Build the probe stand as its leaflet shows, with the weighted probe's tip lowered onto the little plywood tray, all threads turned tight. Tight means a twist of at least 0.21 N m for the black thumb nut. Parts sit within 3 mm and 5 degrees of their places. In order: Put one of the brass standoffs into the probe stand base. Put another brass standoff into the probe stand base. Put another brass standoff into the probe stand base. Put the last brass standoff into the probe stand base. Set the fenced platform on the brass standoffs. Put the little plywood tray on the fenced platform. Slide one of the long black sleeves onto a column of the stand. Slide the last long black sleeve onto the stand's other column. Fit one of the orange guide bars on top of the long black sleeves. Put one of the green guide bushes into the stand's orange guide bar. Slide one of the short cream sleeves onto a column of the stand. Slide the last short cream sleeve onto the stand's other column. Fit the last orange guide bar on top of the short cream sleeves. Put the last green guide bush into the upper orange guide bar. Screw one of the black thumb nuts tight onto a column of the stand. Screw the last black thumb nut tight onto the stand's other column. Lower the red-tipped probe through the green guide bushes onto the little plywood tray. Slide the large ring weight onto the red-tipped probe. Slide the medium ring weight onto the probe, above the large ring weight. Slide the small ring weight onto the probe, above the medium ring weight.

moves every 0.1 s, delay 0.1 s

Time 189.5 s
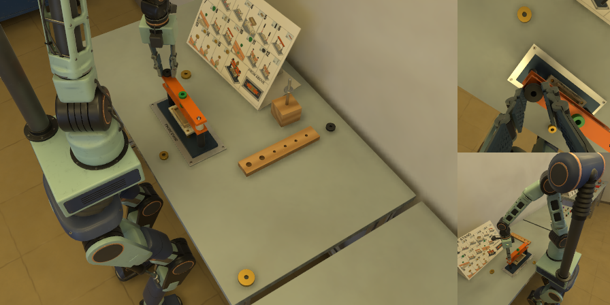C554 R447746506502600500599498489028e415615452

R499501500500444501500
R500500500500443501500
R501500500500443500500
R501500500500442500500
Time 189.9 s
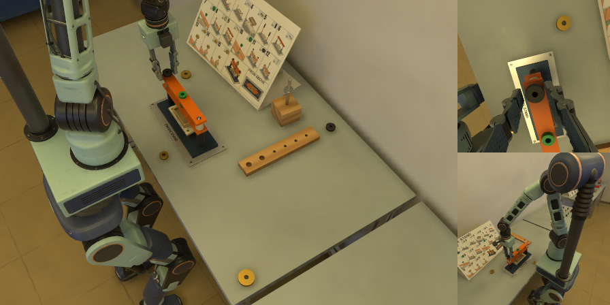C554 R447746506501600501571498570038e417614450

R500500500500443501500
R500500500500443501500
R500500500500443501500
R500500500500442500500
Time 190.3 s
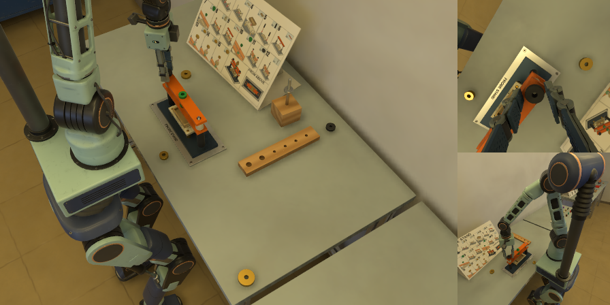C554 R447746506500600502493498600038e419614450

R500500501500443500500
R500500500500444501500
R500500500500444501500
R500500500500443500500
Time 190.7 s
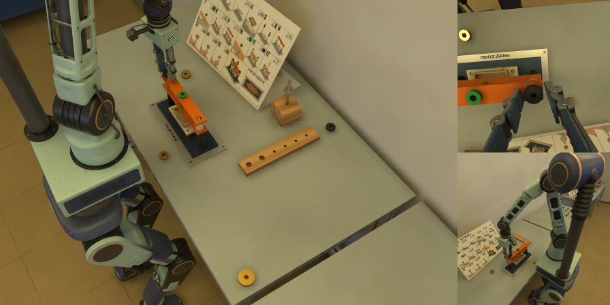C554 R447746506499600501419498559038e421615449

R500500500500443500500
R500500500500443500500
R500500500500444500500
R500500500500443500500
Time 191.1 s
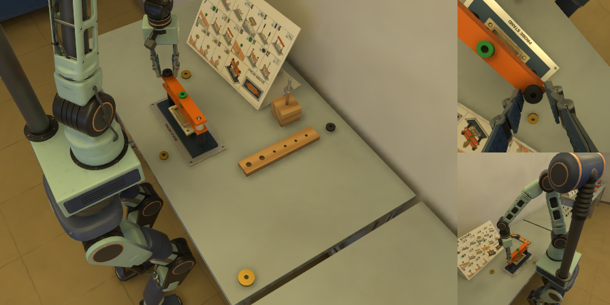C554 R447746506499600500403499477038e423615449

R500500500500443500500e501501502
R500500501500442501500
R500500501500443501500
R500500500500443500500
